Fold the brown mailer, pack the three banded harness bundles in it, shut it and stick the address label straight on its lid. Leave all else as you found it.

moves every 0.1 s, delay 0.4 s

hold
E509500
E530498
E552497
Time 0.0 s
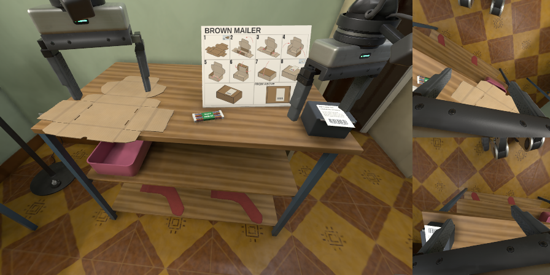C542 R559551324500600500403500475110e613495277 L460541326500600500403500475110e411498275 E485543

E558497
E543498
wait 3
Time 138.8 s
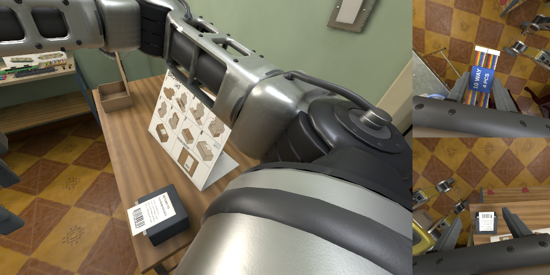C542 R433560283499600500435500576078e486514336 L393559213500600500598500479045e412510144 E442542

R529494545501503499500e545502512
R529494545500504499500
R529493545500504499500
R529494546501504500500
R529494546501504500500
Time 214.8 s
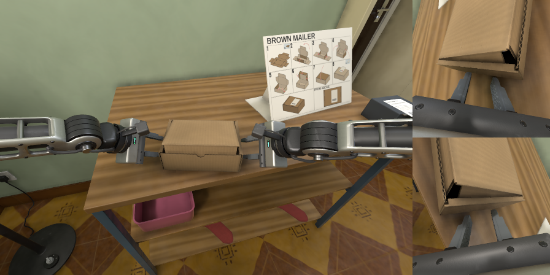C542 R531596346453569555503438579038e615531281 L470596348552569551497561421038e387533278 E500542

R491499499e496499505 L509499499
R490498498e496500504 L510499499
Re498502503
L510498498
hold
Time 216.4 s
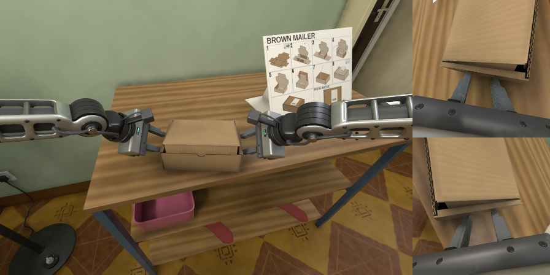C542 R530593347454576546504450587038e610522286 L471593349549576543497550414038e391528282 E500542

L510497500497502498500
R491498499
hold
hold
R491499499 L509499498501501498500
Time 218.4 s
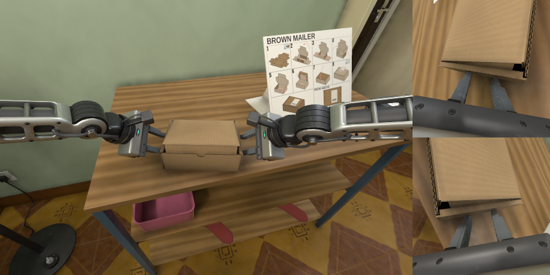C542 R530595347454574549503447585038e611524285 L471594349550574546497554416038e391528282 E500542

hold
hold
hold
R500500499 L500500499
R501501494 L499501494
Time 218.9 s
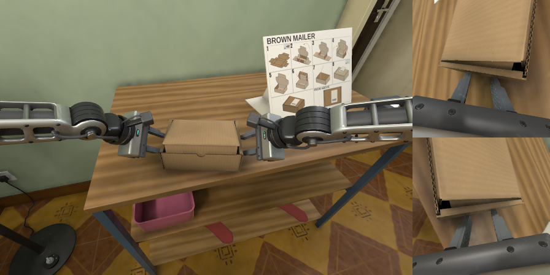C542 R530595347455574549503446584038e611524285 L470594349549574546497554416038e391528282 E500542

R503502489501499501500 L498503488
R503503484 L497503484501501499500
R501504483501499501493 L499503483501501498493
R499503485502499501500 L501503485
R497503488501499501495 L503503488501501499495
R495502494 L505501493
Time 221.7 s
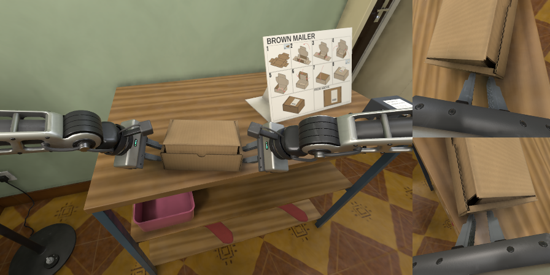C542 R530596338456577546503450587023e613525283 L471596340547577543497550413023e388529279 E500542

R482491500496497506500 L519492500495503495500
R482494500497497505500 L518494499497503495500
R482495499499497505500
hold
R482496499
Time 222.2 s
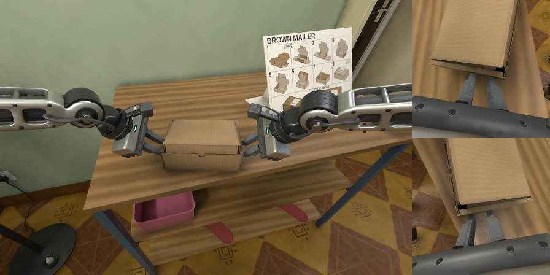C542 R530591340455582535504463593023e611520284 L471591342547582532497537407023e391523281 E500542

hold
L517498497
R487497498 L510498498500502497500
R492497498500498504500 L501497500500501498500
R499498499500499502500 L493496506499501498500
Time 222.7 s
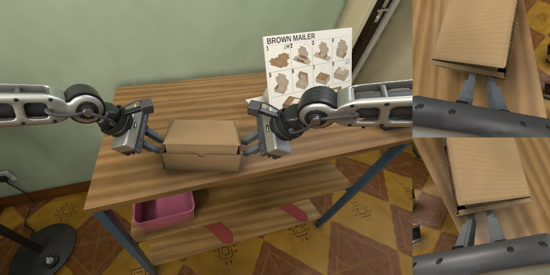C542 R530591340455583533504465594023e611520285 L471590342547583530497536407023e391523282 E500542

R505499499500500500500 L486496513497501499500
R510498498499500500500 L482493527494500499500
R512496497498500500500 L483488537491499497500
R510492493496500501500 L490488535488493496500
R507487488495500502500 L497489528485485495500
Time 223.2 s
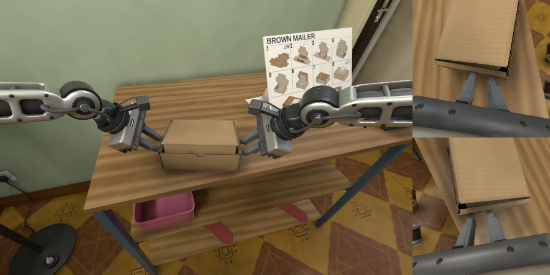C542 R530590339454582533503465594023e611520284 L468589344548583529496534406023e391523281 E500542

R506484485494499503500 L502491521481477495500
R503483484494499504500 L504493516478471495506
R494485483497501504500 L506494514478469496500e520491514
R484488483501503505494 L506494514478469496507e521491513
R480491485503504505500 L507494514478469495500
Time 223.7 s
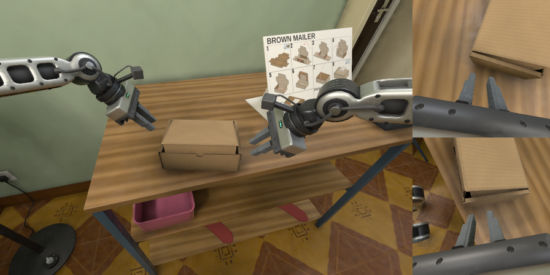C542 R535585335452583527504471596023e616520279 L462583360551585517513512402023e398525289 E500542

R479492485503504505500e497492501 L507494514478470495505
R478493486503504506500 L508494513478470495500
R477495487503504506491 L509494512478469495504
R478498490503504505500 L510495511478469496500
R479501494504504504500 L512497509479472496505
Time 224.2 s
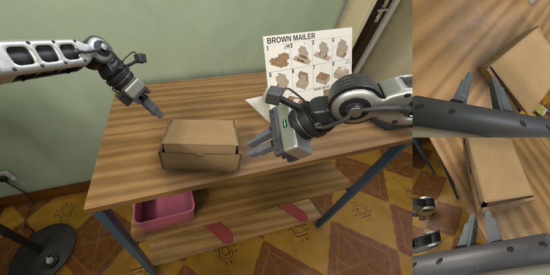C542 R528578326446579529510472596017e619518275 L466580368551586509564470430039e409522296 E500542

R481504497505503504500 L520500508487482497500
R481506498506503504494 L528502507495493499500
R481507501506503504500 L534504504
R481508503506503504500 L537507500
R482509503506503504500e489521514 L537508499
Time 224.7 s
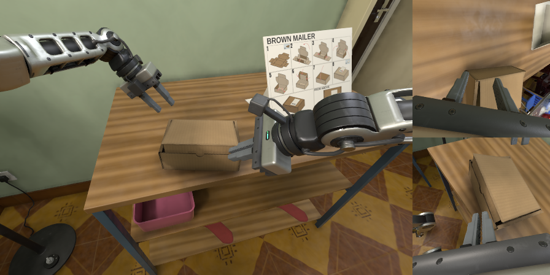C542 R516577321442572538520467592006e615517279 L472577374555584504583446489048e421523303 E500542

R482509503506503504500e486522514 L536508499501500500503
R482508504506503504500 L531510499
R483508504505503504500 L523514499500500500500
R487508504504503502500 L513518498
R491507505503502501500 L504519497
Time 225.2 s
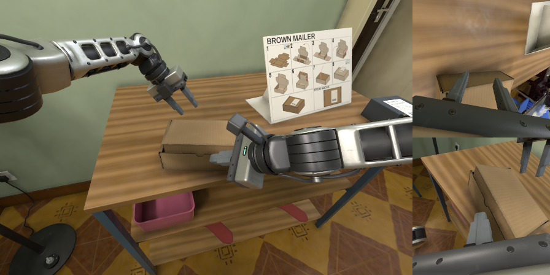C542 R506582322439563549527459587000e610528287 L491581375555584503584445493048e434525306 E500542

R495505506 L500513494
R498505505 L499505492
R499503503 L500500494
hold
hold
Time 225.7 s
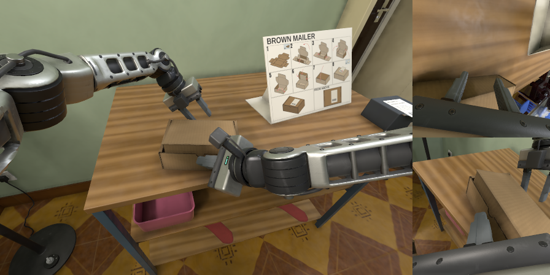C542 R499586324439556556533454582000e603539292 L500589374555584504584446493051e440530307 E500542

hold
R500499504
R499499509
R499500511e499496502
R499500510e499495502
R500497507e500495501
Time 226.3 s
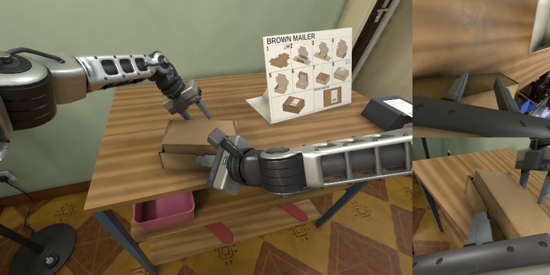C542 R498587326439556556533454582000e602540293 L500590372555584504584446493051e437529307 E500542

R501494505e502494500
R502493505499500500500e501491500
R503491505496500500500e501485500
R506492505490500500500e502476499 Le500500500
R507491505487500500500e502471498
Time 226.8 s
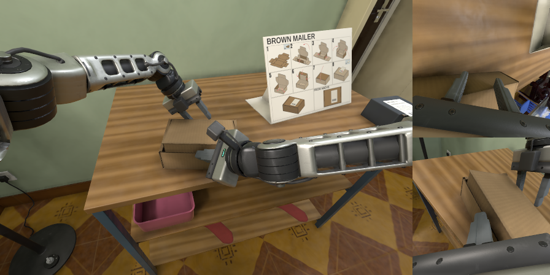C542 R498586330439556556533454582000e601538294 L500590372555584504584446493051e437529307 E500542

R505488506491501500500e499475499
R503488506496501500500
R502489506
R502490505
R501491504
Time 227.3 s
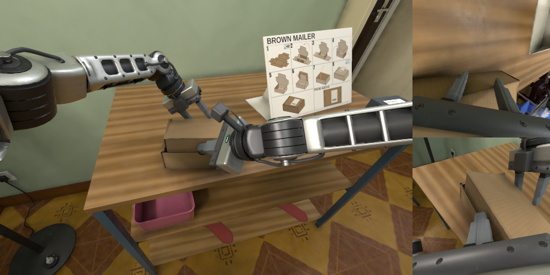C542 R500581332438562548533465588000e602528293 L500589372555584505584446493051e437529307 E500542

R501493503
R501495501
R501495499
R501495498
R501496497
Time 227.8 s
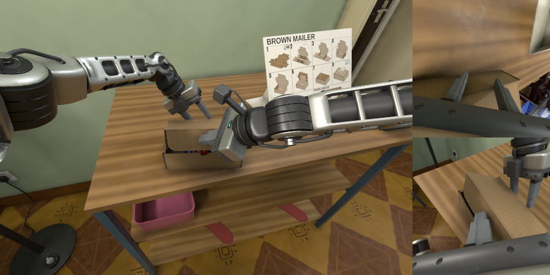C542 R500576333438564545533469589000e602522292 L500590372555584505584446493051e437529307 E500542

R500495496
R500493496
R500493497
R501493497
R501492496e500491497
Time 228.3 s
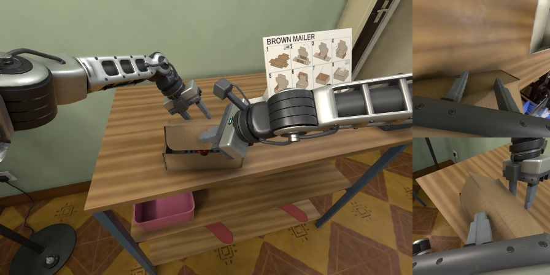C542 R500573332438564546533468589000e603520292 L500590372555584504584446493051e437529307 E500542

R500491495e500491497
R499490493
R500489493
R500493495
hold
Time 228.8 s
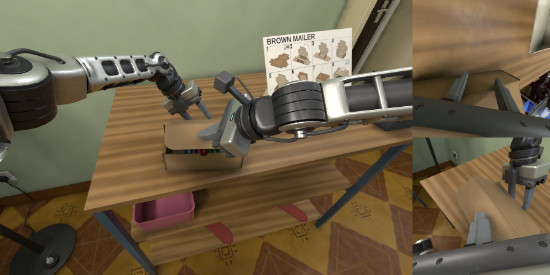C542 R501569330438564546533468589000e603517290 L500590372555584504584445493051e437529307 E500542

hold
hold
R510498490489499508500 L491486506500496500500
R519496480478498516500 L481472511500492500500e490480497
R523493477476498519500e537520467 L470474508500494500500
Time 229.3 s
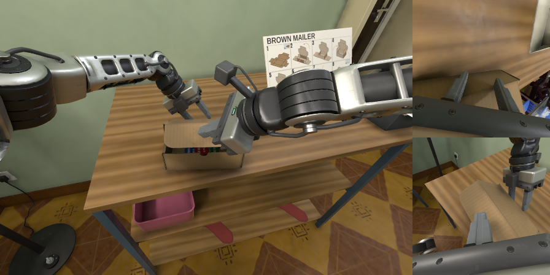C542 R501564327438564546533468589000e604514289 L500589372555584504584446493051e437529307 E500542

R521493479476498520510e534537468 L461485501
R520497482475498520508e527541470 L454490497
R519501485475498520500 L452489496
R514507492474499520504 L454489492502503502500
R509515501473500520508 L459490487505507505500
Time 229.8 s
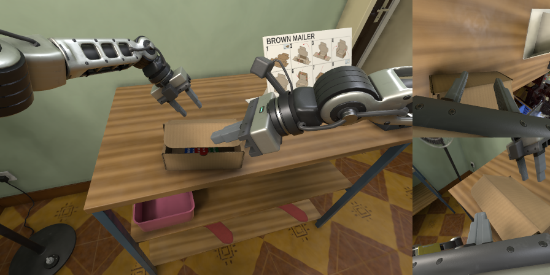C542 R508562319423559526534503594002e615518280 L490581375554584508584446499051e432523306 E500542

R506519506473500520500 L465491481510514511500
R506521508474501520512 L471491475515521516500
R506521509474501520500 L475490472518525519500
R506521509474501520500 L476490471519526520500
R504514507481501514500 L480490470518527519500
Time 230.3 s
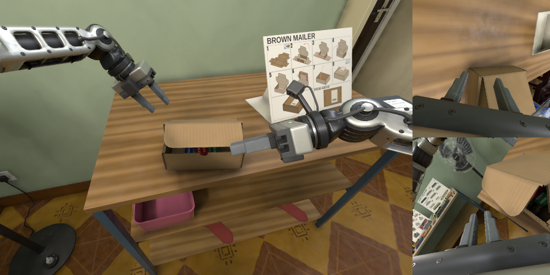C542 R516565315407536504523553581014e624538268 L467575371552585509585448493051e415518299 E500542

R502506503 L485490469516527519505
R500500500499500501500 L491491470513529518500
L497492470509531518500
L502492470506532518500
L505492470505532518500
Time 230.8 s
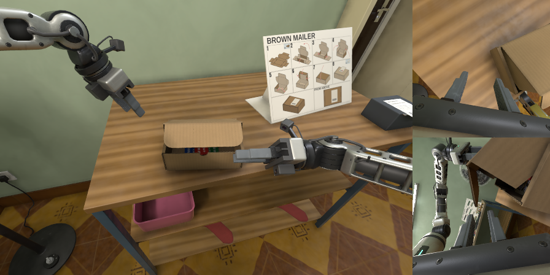C542 R519576319400500497498588547026e619555269 L452569354525594523578494438052e399506284 E500542

L506492471506532517500
L507492471506532517506
L507492471506532518500e501488491
L507491472506532518500e501487491
L505494480504522512500e501492494
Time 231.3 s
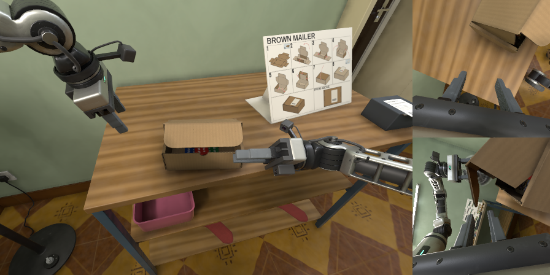C542 R519576319400500497498588547026e619555269 L452565338508595530526527407056e394501275 E500542

L502498492501509505500
hold
hold
R499496508
R498491516499501500500
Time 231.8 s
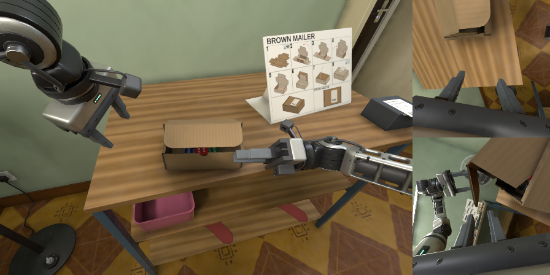C542 R519576319400500497498588547026e619555269 L455561324499592538469536412062e393496271 E500542

R498489520
R498490519499501500500
R499493514
R499495509500501500474
hold
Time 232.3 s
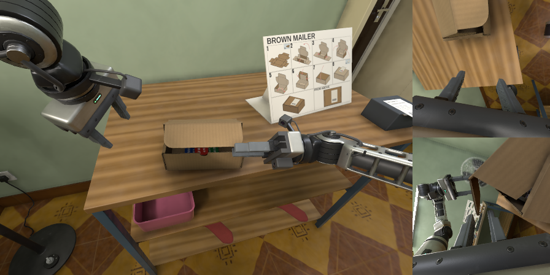C542 R519573324400500497498589546026e618555271 L455561324498593537469535412062e394496271 E500542

R500499501
hold
R500498500498500500500
R500492500485500500500
R500486500470500499500e503485503
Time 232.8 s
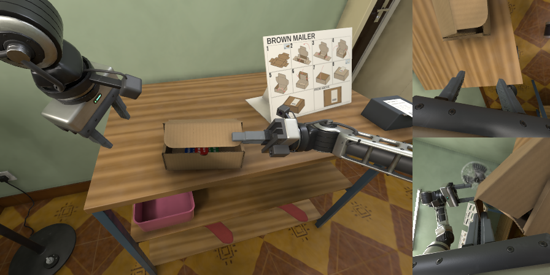C542 R518571329400500499499589546002e616554275 L455561324498593537469535412062e394496271 E500542

R500482501464500499500e503479505
R500481503464500499500e502480505 L503500499500502501500
R500482505464500500500 L518496493503514506500
R500482506463499500500 L534492486505527513500
R501482508463499500500 L542491483506533516500
R500483511463500500500 L542493485506534516500e535478514
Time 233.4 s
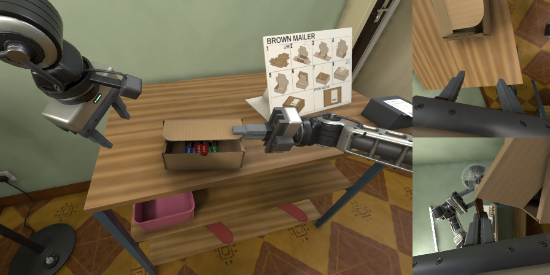C542 R518565329400500499500599510002e617548276 L455561324498593537469535412062e394496271 E500542

R499485512463500500500 L541497492506532515500e538481515
R500486513463500500500 L541501499506529515500e541486518
R500487515463500500500 L540507508505526515500e544493520
R500489515465500500500 L539511514505524515500e545498521
R500494510478500500500 L539512518505523514500e544502519
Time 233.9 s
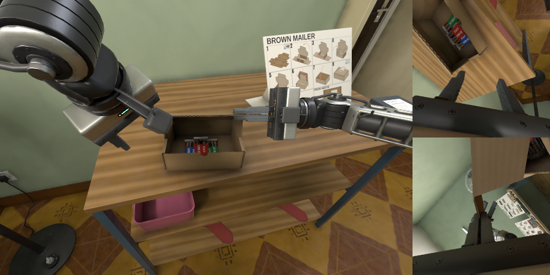C542 R518555334400500498501583444002e616540279 L472557318498589546425529440062e407487277 E500542

L536512517505521513500e540504515
L522508510503513508500
R500500500 L507502504
hold
hold
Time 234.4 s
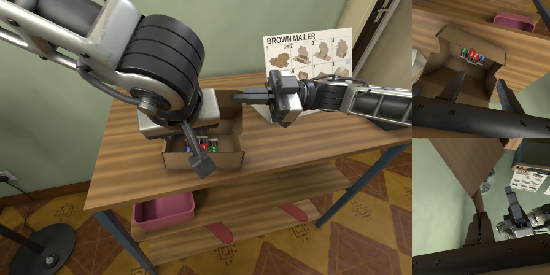C542 R518549340400500498502538407002e613533284 L492561321498583555402509483062e431483288 E500542

L499512509
L499524519
L498528523
L498527522
L498527521
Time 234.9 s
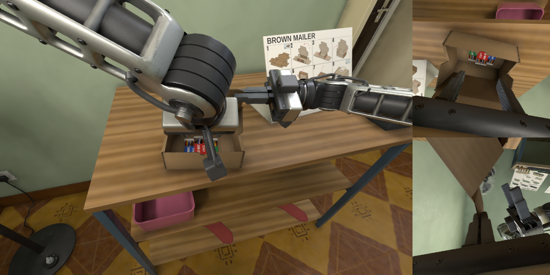C542 R518549341400500498502536407002e613533284 L500563325499581559400500499062e437484290 E500542

L498528521
L499528521
L499527521
L499524518e507516508
L499522515500499500496
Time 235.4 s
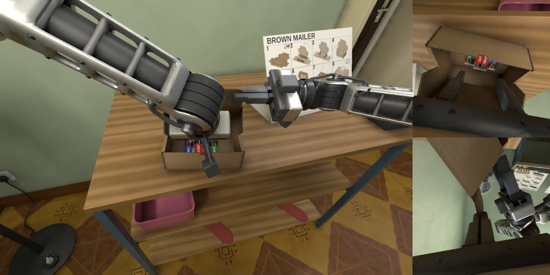C542 R518549341400500498501536407002e613533284 L499577336499581558400500498062e440494297 E500542

L499520512
L499518510e499519507
L500514507e496518506
L500510504e496514504
L500507502
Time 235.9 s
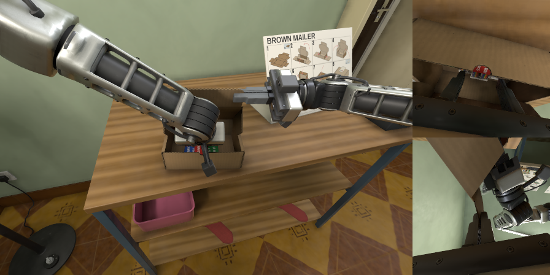C542 R518549341400500498501536407002e613533284 L499592347498581558400500498058e443504302 E500542

L500507500
L499507500
hold
hold
L499506500
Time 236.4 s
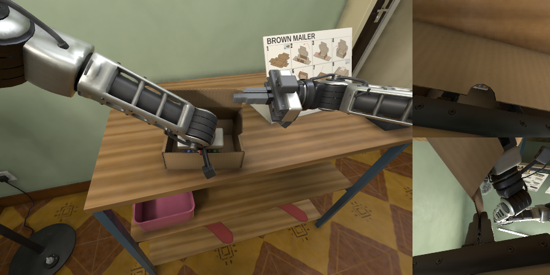C542 R518549341400500499501536407002e613533284 L499598350499581559400500497058e442512305 E500542

L499506500499500501500
L499506503
L499506507
L498506509
L498506508
L498506508
L499506509
